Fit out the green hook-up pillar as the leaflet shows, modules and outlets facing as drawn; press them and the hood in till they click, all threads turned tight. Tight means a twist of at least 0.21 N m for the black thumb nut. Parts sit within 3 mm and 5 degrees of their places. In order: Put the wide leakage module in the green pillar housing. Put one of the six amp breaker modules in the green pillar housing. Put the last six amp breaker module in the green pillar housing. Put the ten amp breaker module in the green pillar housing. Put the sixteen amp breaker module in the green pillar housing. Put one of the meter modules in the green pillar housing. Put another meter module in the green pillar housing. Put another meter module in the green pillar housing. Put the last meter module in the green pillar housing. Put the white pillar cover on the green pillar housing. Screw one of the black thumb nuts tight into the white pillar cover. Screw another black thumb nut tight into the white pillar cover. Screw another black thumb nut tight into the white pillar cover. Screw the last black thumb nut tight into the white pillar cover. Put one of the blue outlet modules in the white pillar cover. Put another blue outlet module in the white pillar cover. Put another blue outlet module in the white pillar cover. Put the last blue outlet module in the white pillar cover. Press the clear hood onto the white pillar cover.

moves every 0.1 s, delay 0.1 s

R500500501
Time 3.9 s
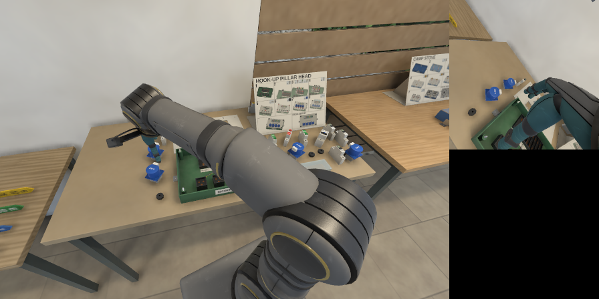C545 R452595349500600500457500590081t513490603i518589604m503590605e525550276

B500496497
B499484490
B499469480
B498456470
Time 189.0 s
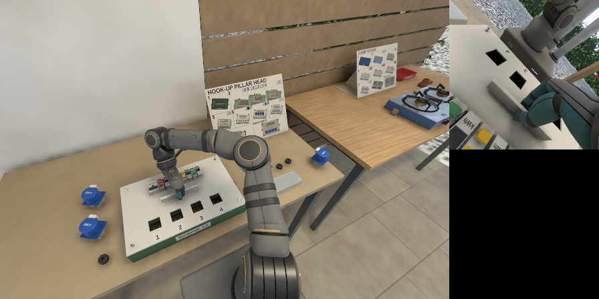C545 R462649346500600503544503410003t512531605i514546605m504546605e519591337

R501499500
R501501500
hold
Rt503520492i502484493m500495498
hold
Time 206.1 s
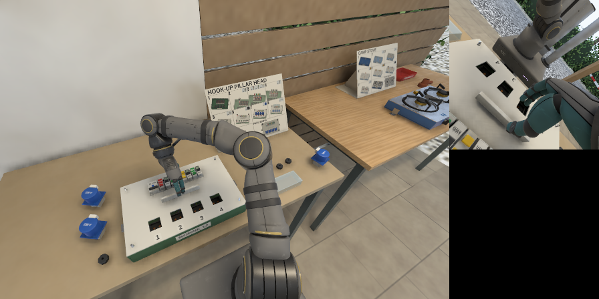C545 R462636346499600501543501410045t513511605i518568605m504568606e519585335

hold
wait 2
R502500502499502499500
R508503507498507498500e503499500
R517507514496516496500e508497499
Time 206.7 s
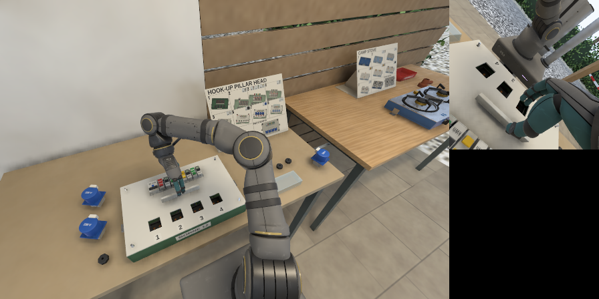C545 R462636346500600500543500409045t513510605i518568605m504568606e519585335

R528510523495527494500e514495498
R540512532494539492500e519493497
R551512541494549491500e525491494
R564510549495559491500e529489493
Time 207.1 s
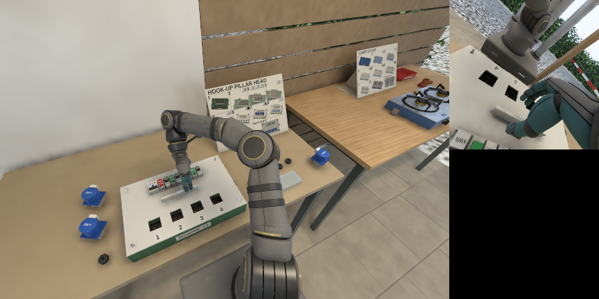C545 R474640355507599492506492401045t513510605i518568605m504568606e524583334

R577507555496566491500e533488490
R590501560498572492500e535486487
R602494561501576493500e536485483
R613485559505577494500e535483480
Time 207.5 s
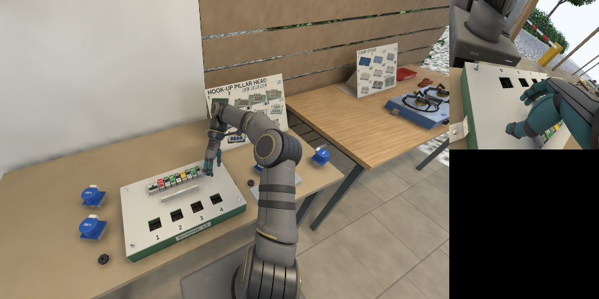C545 R495641370507598484443490418046t513510605i518568605m504568606e532580332

R620477553508574495500e533484478
R622469543510569496500e529484477
R618465532511562496500e525485477
R606464520511553497500e520487479
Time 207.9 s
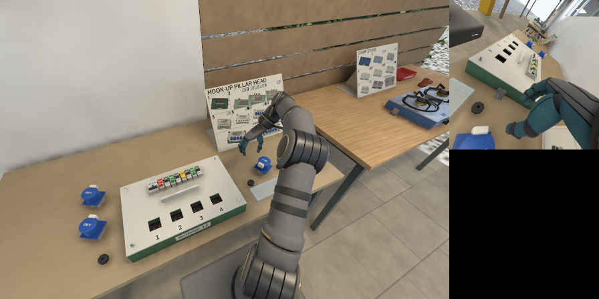C545 R532634387500599488401498484046t513510605i518568605m504568606e542575325

R588467511510542497500e515489482
R564474505508530498500e510492486
R539483502505518498500
R519492501
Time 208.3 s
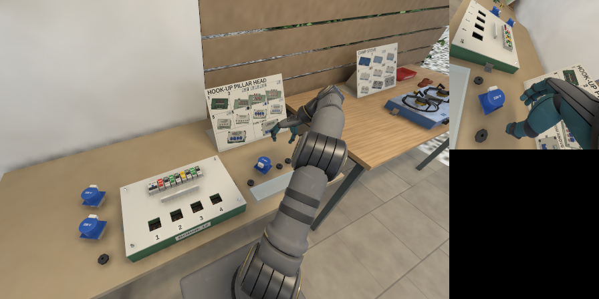C545 R559624392499600498404500530046t513510605i518568605m504568606e548572320

hold
R502499500500501500500
R500500500
hold
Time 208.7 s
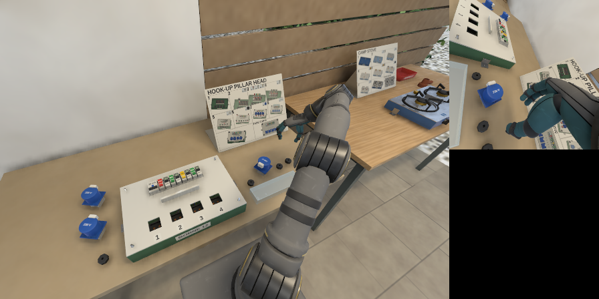C545 R562623392500600500406500534046t513510605i518568605m504568606e549571318

hold
hold
hold
R498500500
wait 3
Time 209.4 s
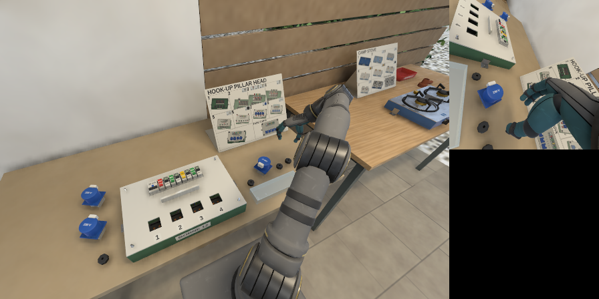C545 R562623392500600500406500534046t513510605i518568605m504568606e549571318

hold
R500521501
R500542501501500500500
R500560501
R500566500
